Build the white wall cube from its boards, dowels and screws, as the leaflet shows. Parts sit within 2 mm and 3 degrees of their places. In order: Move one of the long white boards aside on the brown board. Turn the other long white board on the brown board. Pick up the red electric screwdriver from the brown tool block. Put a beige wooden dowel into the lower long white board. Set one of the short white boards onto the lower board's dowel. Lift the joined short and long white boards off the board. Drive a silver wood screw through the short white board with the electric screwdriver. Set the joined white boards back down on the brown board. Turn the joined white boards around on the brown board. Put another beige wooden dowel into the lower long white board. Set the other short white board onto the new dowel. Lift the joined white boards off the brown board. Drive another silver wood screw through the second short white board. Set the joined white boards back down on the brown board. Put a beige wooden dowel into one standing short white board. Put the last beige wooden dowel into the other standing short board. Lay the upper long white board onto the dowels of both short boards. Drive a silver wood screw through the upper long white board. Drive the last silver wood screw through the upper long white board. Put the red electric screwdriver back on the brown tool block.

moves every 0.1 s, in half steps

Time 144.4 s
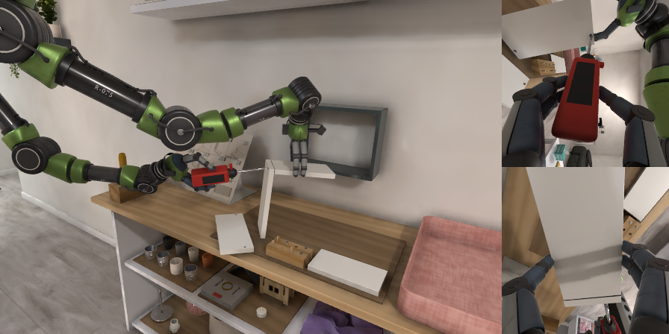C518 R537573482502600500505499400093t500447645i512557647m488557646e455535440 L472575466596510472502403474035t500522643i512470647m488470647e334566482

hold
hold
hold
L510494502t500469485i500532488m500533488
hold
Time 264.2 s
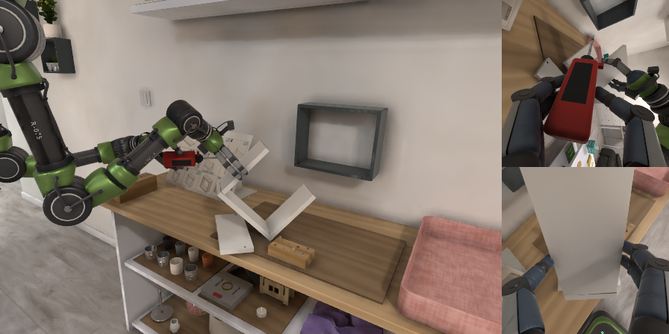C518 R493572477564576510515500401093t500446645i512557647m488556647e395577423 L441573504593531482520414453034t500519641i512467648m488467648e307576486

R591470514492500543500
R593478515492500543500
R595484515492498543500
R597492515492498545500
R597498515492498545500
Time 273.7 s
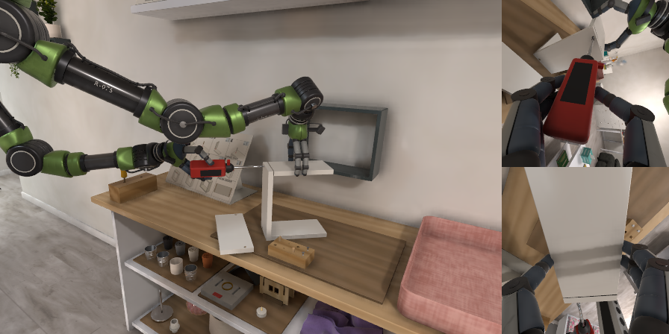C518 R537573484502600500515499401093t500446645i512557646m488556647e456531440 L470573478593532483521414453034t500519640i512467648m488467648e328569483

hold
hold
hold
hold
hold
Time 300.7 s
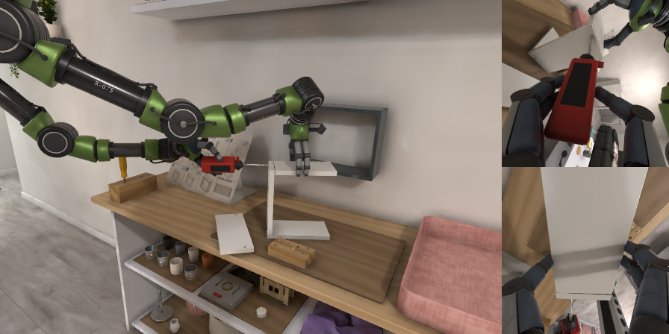C518 R538573483502600500514500401094t500446645i512559646m488556647e457530440 L477573489586532460509413451035t500519641i512467647m488468648e345557495

L510494500504502499500
L510494500
L510492502504502499500
hold
L512492502504502499500
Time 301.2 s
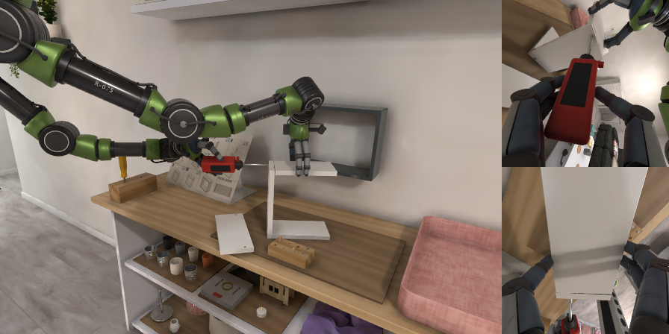C518 R538573483502600500514500401094t500446645i512559646m488556647e457530440 L477573490585532459509413451035t500519641i512467647m488468648e345556496

hold
L512494500504502499500
hold
L512492500504502499500
L512492500
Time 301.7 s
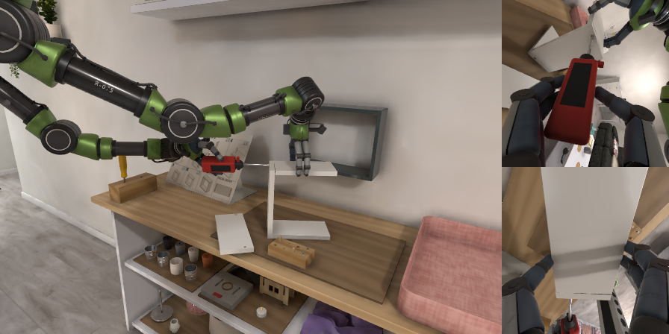C518 R538573483502600500514500401094t500446645i512560646m488556647e457530440 L477573490585532458508413451035t500519641i512467647m488468648e346555496

L512492502504502499500
hold
L510494500504502499500
hold
hold
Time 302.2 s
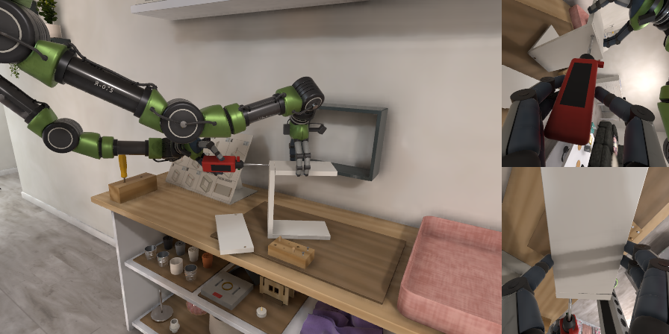C518 R538573483502600500514500401094t500446645i512560646m488556647e457530440 L477573491584532456507413451035t500519641i512467647m488468648e347554497

hold
hold
hold
hold
hold
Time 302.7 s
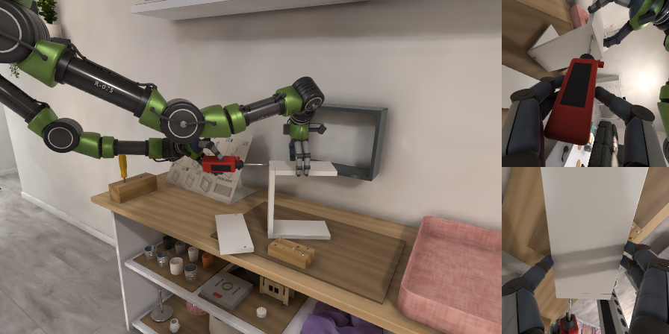C518 R538573483502600500514500401094t500446645i512560646m488556647e457530440 L477573491584532456507413451035t500519641i512467647m488468648e348553497

hold
hold
hold
hold
hold
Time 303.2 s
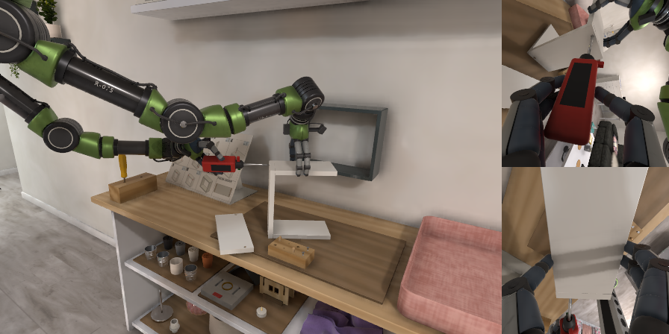C518 R538573483502600500514500401094t500446645i512560646m488556647e457530440 L477573491584532456507413451035t500519641i512467647m488468648e348553497

hold
hold
hold
hold
hold
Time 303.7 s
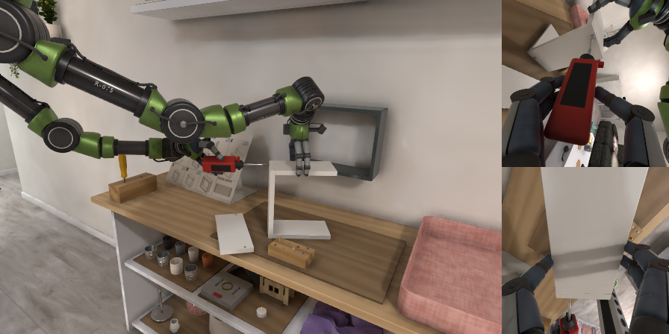C518 R538573483502600500514500401094t500446645i512560646m488556647e457530440 L477573491584532456507413451035t500519641i512467647m488468648e348553497

L511492498
hold
hold
hold
hold
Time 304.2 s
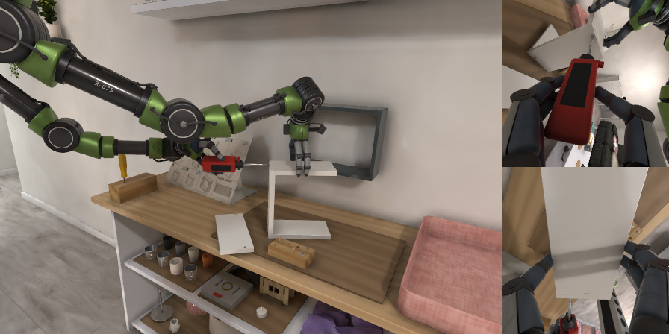C518 R538573483502600500514500401094t500446645i512560646m488556647e457530440 L477573491584532456507413451035t500519641i512467647m488468648e348553497

hold
hold
hold
hold
hold
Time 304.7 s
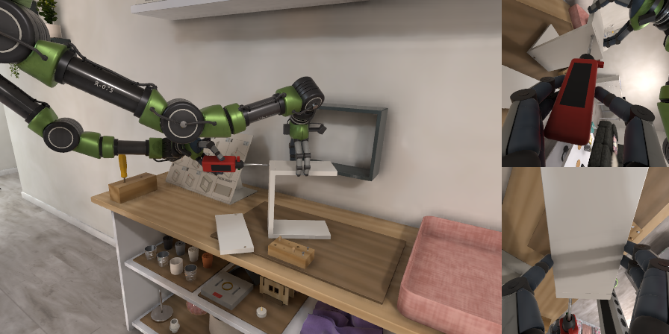C518 R538572483502600500514500401094t500446645i512560646m488556647e457530440 L477573491584532456507413451035t500519641i512467647m488468648e348553497

hold
L503494496
L494494497
L480494496
L466494498
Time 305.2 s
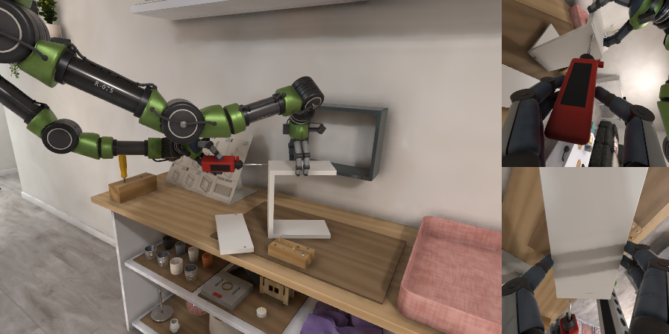C518 R537572483502600500515500401094t500446645i512559646m488556647e457531440 L476573491584532456507414450035t500519641i512467647m488468648e346555497

L452494497
L445496498
L449496499t500470486i500534488m500533488
L462496499
L476496500
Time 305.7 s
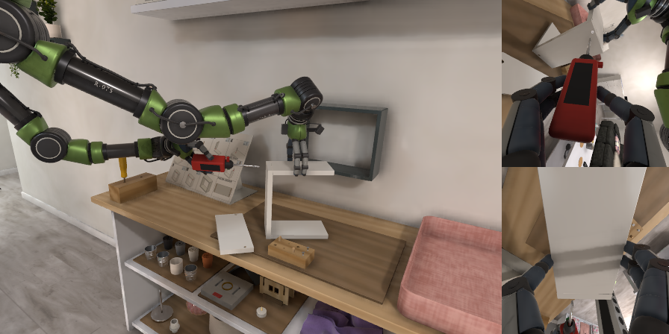C518 R536573484501600499516499401094t500446645i512559646m488556647e456531440 L468573491584532457507414449035t500521642i512468647m488469647e337562495

hold
hold
hold
hold
hold
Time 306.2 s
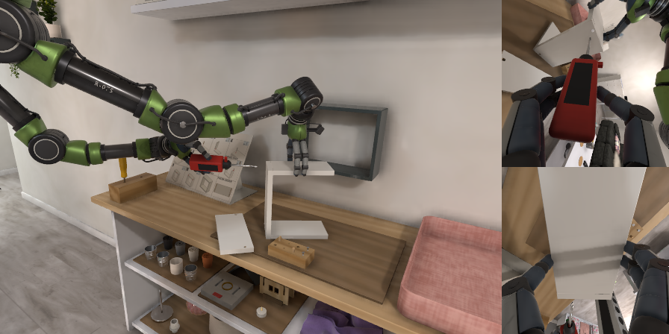C518 R536573484501600499516499401094t500446645i512559646m488556647e456531440 L466573491584532457507414449035t500521642i512468647m488469647e336562495

hold
hold
hold
R486492498501500496500 L483492505t500469484
R472488497500500490500 L467486516
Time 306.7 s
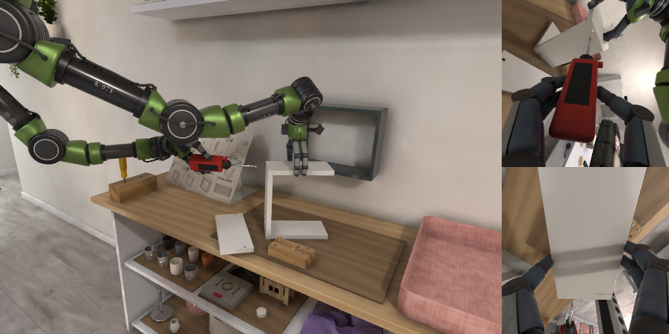C518 R536573484501600499516499401094t500446645i512559646m488556647e456531440 L466573491584532457507414449035t500521642i512468647m488469647e336563495

R450482497500500480500 L437480533
R427478497501500470500 L408472547
R409476496501500462500 L385466561
R399478496502500458500 L372462568
R397484496502500456500 L367460572
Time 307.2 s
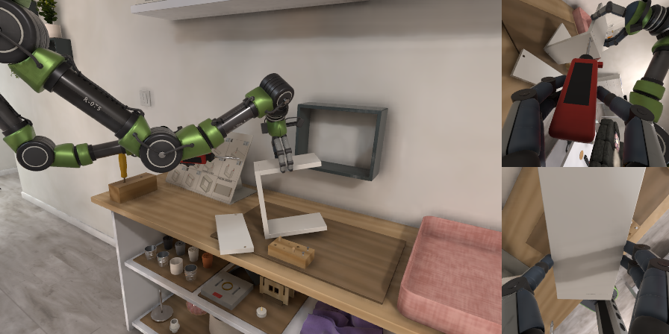C518 R523570483521598500515497401094t500446645i512559646m488556647e441551438 L450568500584532457507414449035t500521642i512468647m488469647e323569495

R397490496502500456500 L367462572
R397498496502500456500 L367462572
R397504496502498458500 L367462572
R397510494502496458500 L372462570
R400516492502494458500 L379464564
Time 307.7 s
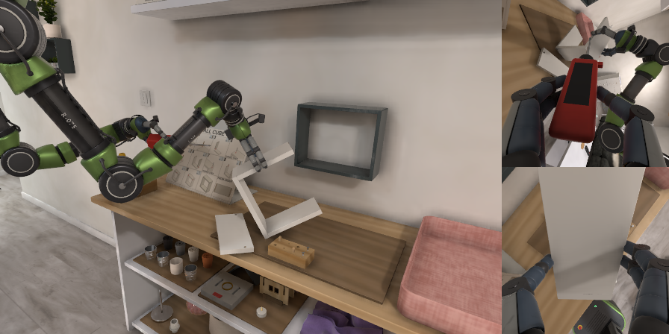C518 R504570483550587501515493401094t500446645i512559646m488556647e415569433 L424561515584532457507414449035t500521642i512468647m488469647e309574495

R402522491502494456500 L403470552
R407528487502492456500 L428480538
R417534485504492456500 L460488521
R434538484504492456500 L480494511
R464544487503492458500
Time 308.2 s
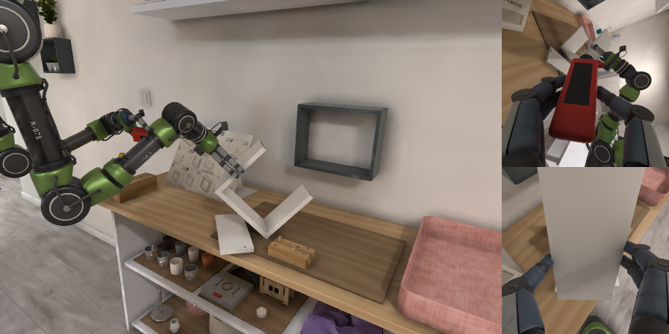C518 R488575481573568506517490402094t500446645i512559646m488556647e386578420 L410557522584532457507414449035t500521642i512468647m488469647e304575495

R496550491503492458500
R533554496505490460500
R559552498505492460500
R577552502505492462500
R584550505504494464500 L496496497
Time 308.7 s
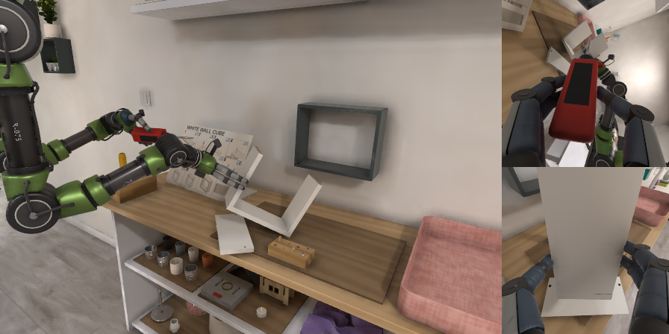C518 R494585480588546512520488403094t500446645i512559646m488556647e376578414 L410557523584532457507414449035t500521642i512468647m488469647e304575495

R586552507506494467500
R582556509506494467500
R570560508506496465500
R552562505506498465500
R528558501506500467500
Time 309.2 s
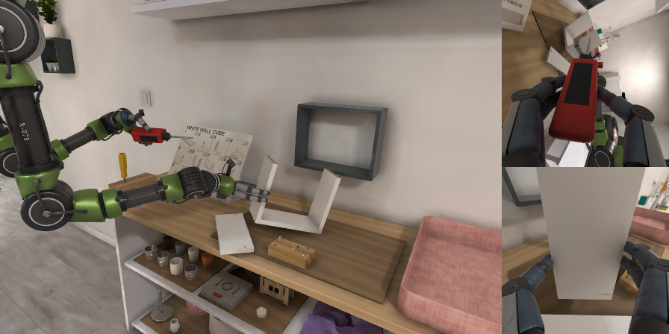C518 R509596483596523518521487403094t500446645i512559646m488556647e382578417 L410557522584532457507414449035t500521642i512468647m488469647e304575495

R509552496505500472500 Lt500468483i500533489m500532489
R495544495502500476500
R489536494502500480500
R487534496503500482500
R487530496503500482500
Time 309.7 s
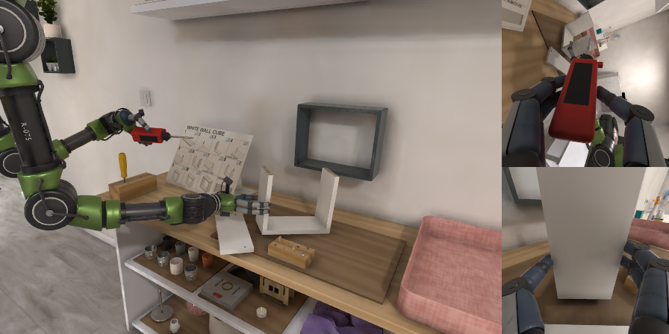C518 R510605482598507518519487403094t500446645i512559646m488556647e383578418 L410557522584532457507414449035t500520642i512468647m488469647e304575495

R489524496502502486500
R491516496500502490500
hold
R496502499499500496500
hold
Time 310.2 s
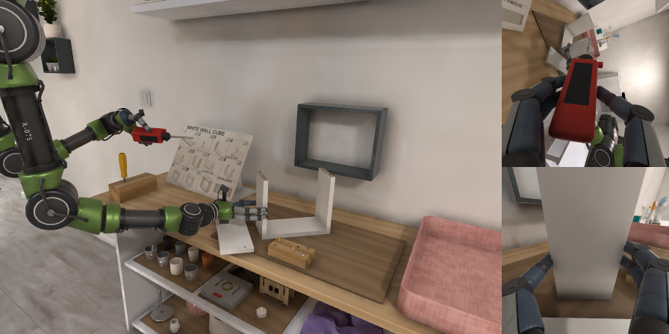C518 R509609482598500518518487402094t500446645i512559646m488556647e384578418 L410557522584532457507414449035t500520642i512468647m488469647e304575495

hold
hold
hold
hold
hold
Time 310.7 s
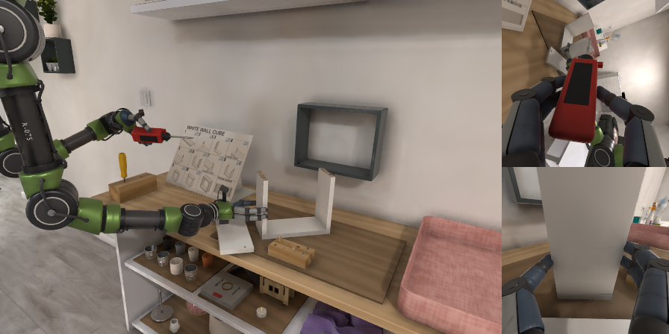C518 R509609482598500518518487402094t500446645i512559646m488556647e384578418 L410557522584532457507414449035t500520642i512468647m488469647e304575495

L498498500
hold
hold
hold
hold
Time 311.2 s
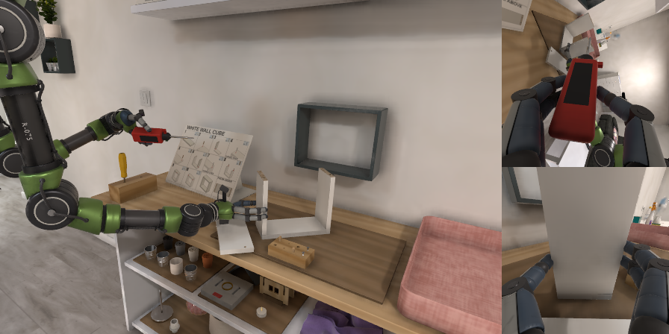C518 R509609482598500518518487402094t500446645i512559646m488556647e384578418 L410557522584532457507414449035t500520642i512468647m488469647e304575495

Rt500532497i500472500m500473499
Rt500511501i500490502m500491501
Rt500499500i500501500m500501500
Rt500498500i500502500m500502500
Rt500497500i500503500m500503500 Lt500468482
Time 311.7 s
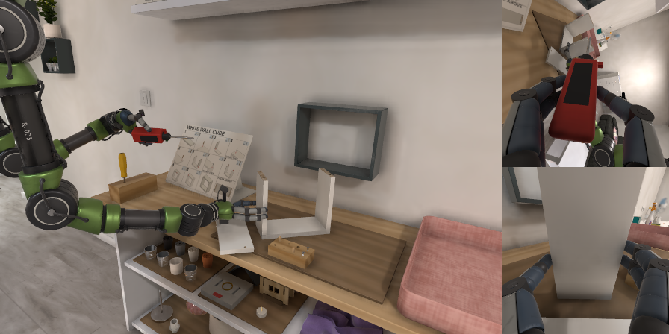C518 R508609482598500518517486402099t500444645i512561646m488558646e384578418 L410557522584532457507414449035t500520642i512468647m488469647e304575495

Rt500497500i500504500m500504500
Rt500486500i500510500m500511500
Rt500488500i500506500m500508500
Rt500493500i500502500
Ri500498501
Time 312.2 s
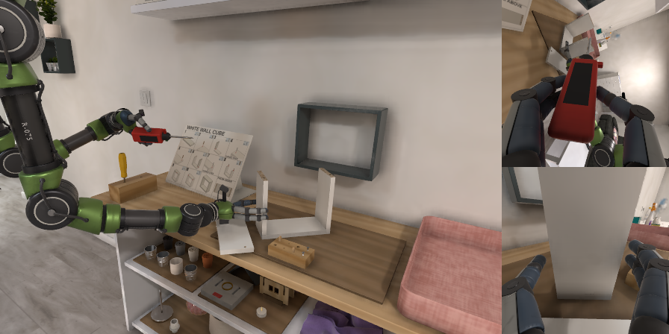C518 R509609482598500518517486403120t500431645i512569646m488568647e384578418 L410557522584532457507414449035t500520642i512468647m488469647e304575495

R496498497
R489498496
R478498496
R463498493
R453498492
R451498489
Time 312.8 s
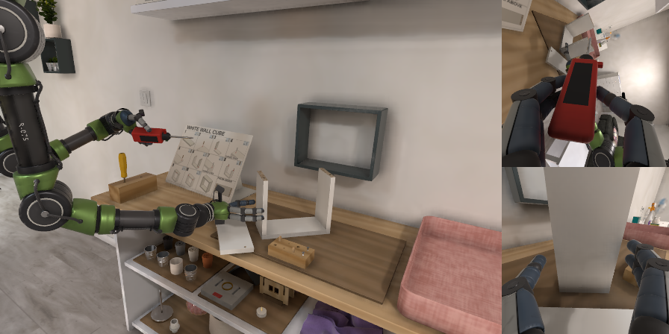C518 R504609481598500518517486403120t500431645i512568647m488568647e380578416 L410557522584532457507414449035t500520642i512468647m488469647e304575495

R461496491
R475498493
hold
R494498499
hold
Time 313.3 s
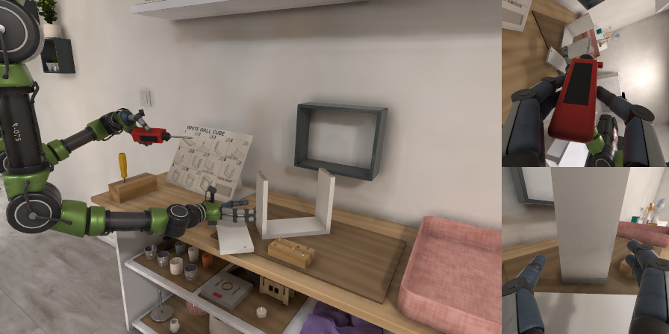C518 R499609480598500518517486403120t500431645i512568647m488568647e376578414 L410557522584532457507414449035t500520642i512468647m488469647e304575495

hold
hold
R492494499495498493500t500510501i500492500m500491500 L494494501507498495500
R486488499486494485500t500513501i500488500m500488500 L489488504518494491500
R475478502472488473500t500513500i500489500m500488500 L478480508535488484500
R465468502458484460500t500511500i500489500m500488500 L472472511551482479500
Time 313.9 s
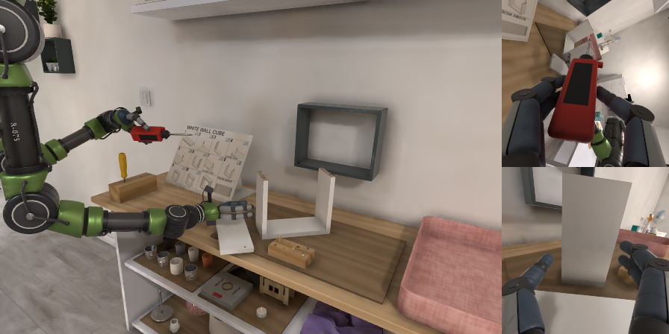C518 R497607480597493522519476405094t500444646i512556647m488556647e374578413 L409555524587532464505420440035t500520642i512468647m488469647e303575494

R455464502448480450500t500511500i500489500m500488500 L463466514564480473500
R451462503443478443500t500512500i500489500m500488500 L460462517570478470500
R449462503442476441500t500511500i500489500m500488500 L458460519577478469500
R448466505440476440500t500511500i500488500m500488500 L458462521579478469500
R449468503440476440500t500512500i500488500m500488500 L455462522580480472500
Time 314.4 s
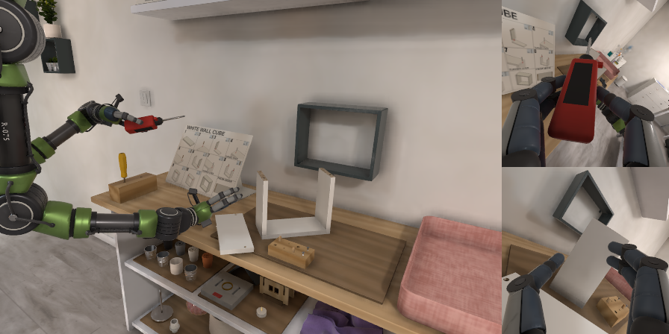C518 R487599482585470544515435426060t500461646i512539647m488537647e368578411 L401548528597524493504458409035t500520642i512468647m488469647e296577488

R449470503440476438500t500512500i500488500m500488500 L455464522580480474500
R449472503440476438500t500512500i500488500m500488500 L453466524582482476500
R451474503440476438500t500513500i500488500m500488500 L455468524581482478500
R451478503440476440500t500511500i500487500m500488500 L453468524583484480500
R453480504440476440500t500506500i500494500m500495500 L453470526584486485500
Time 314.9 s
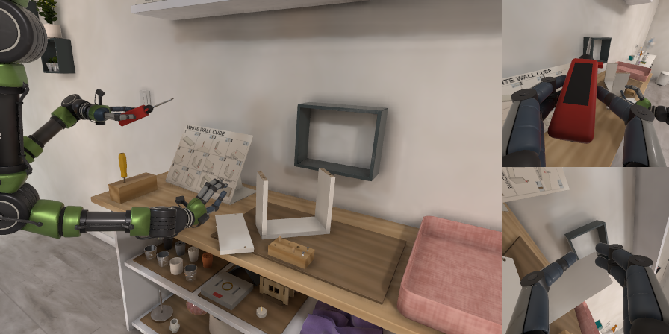C518 R477594483560463571491409460024t500480646i512521647m488520647e363577410 L393542534599506514513511402035t500520642i512468647m488469647e291578483

R453482504439474442500t500503500i500494500m500496500 L453472526586488487500
R451484503439472442500t500506498i500496499m500496499 L452474528585488491500t500468481
R453488504439472442500t500501500i500497500m500498500 L452476528587490493500
R453490504439470442500 L452478528586492497500
R455492504439470444500 L450480530587494501500
